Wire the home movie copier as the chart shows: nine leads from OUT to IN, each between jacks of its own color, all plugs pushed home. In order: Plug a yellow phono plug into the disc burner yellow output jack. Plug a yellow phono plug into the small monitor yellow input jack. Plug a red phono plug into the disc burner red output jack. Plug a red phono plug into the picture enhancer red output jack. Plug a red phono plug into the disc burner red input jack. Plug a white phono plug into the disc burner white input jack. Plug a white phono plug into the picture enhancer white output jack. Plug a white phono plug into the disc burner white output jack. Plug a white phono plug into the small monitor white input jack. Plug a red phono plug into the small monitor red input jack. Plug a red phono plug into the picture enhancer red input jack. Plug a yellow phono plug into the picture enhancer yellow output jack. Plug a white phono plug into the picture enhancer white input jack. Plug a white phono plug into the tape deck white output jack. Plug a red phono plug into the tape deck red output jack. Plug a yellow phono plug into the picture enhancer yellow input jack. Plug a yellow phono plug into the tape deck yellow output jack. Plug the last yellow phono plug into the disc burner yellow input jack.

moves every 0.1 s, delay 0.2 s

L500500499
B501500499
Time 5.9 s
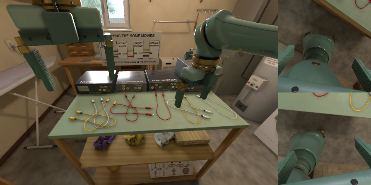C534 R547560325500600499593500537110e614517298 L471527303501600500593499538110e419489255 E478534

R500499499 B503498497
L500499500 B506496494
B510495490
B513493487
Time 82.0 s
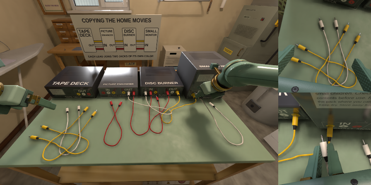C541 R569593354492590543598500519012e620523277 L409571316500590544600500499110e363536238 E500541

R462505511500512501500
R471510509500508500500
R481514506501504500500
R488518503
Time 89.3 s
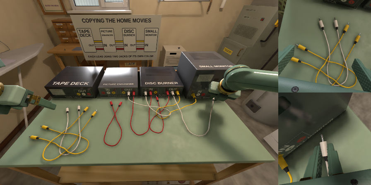C541 R596598354514590542595500469012e626529271 L409571316500590544600500499110e363536238 E500541

R479510501500481500500
R483514501500486500500
R488513500500491500500
R493508500500495500500
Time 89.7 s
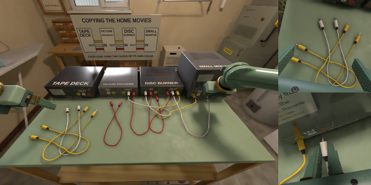C541 R588601355502590544600500496012e625531272 L409571316500590544600500499110e363536238 E500541

R497504499
hold
hold
hold
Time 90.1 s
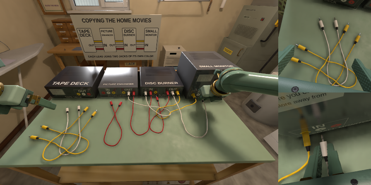C541 R586603355500590544600500501012e625532273 L409571316500590544600500499110e363536238 E500541

R500499501
R500499503
R500500504
R500500504
R500500505
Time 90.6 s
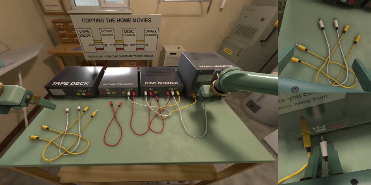C541 R586603356500590544600500500012e624532274 L409571316500590544600500499110e363536238 E500541

R500499505
R500499505
R500499505
R500499505
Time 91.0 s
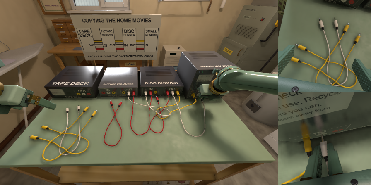C541 R586603358500590544600500500012e623532275 L409571316500590544600500499110e363536238 E500541

R500498506
R500498507
R500499507502500500500
R500499507
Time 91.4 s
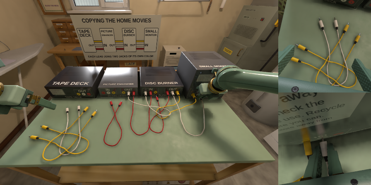C541 R586603360500590544600500500012e622533277 L409571316500590544600500499110e363536238 E500541

R500499508e497496503
R500498509e497497503
Re499500501
R500498505502500500500
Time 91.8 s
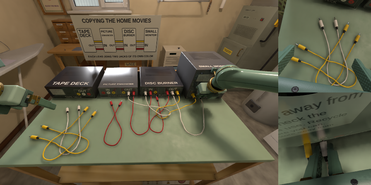C541 R586603362500590544600500500012e621532278 L409571316500590544600500499110e363536238 E500541

hold
hold
R500498502
R500498500502500500510
R500498500502500500507
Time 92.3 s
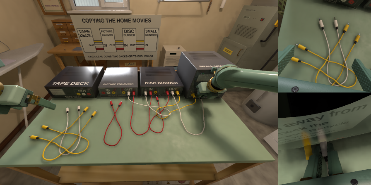C541 R586603362500590544600500500012e621532278 L409571316500590544600500499110e363536238 E500541

R500499498
R499495497
R496489497
R487484497
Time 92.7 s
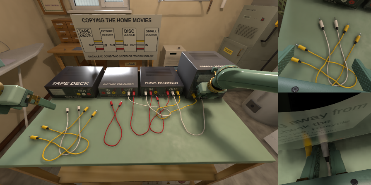C541 R585602361500589546600500500019e622532277 L409571316500590544600500499110e363536238 E500541

R476483496
R464486497
R455492498499500500507e480487519
R449497500e474489524
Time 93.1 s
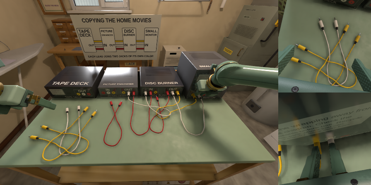C541 R579597360500589546600500500019e620529279 L409571316500590544600500499110e362536238 E500541

R448499501e470490525
R447500501500500501500
R449499502
R449500502
